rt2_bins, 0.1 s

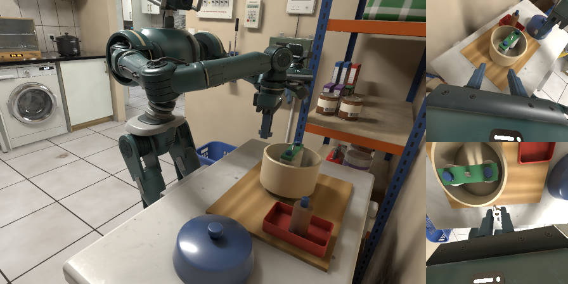R 530 -135 1049, -1 0 -100, 17 -99 0, 17. L 538 103 1101, 41 -59 -70, -83 -56 0, 48. Base. Camera 788 -804 1325, -50 76 -41, 82 57 6

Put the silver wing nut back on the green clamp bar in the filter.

0 142 139 131 128 128 119 255 128 128 128 128 128 128 143 128 128 128
